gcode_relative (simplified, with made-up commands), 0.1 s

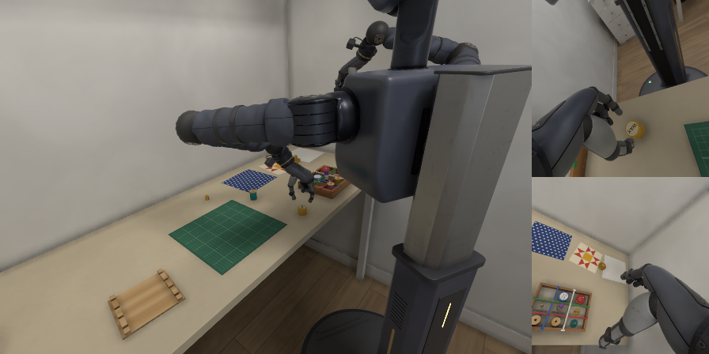R 478 -149 402, 0 0 -100, 98 19 0, 96, tips 15 -12 123, 21 106 124, 4 106 125, -13 107 122, -28 104 102. L 318 127 68, 0 0 -100, 65 76 0, 29, tips 15 -17 124, 15 -77 126, 6 -43 74, -10 -40 66, -22 -39 59. Base. Camera -426 489 542, 87 -27 -42, -32 -95 -6

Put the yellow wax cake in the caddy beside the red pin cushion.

T2 G91 G1 X0.3 Y0.4 Z-0.5 A0.0 B0.0 C0.0 S28.8
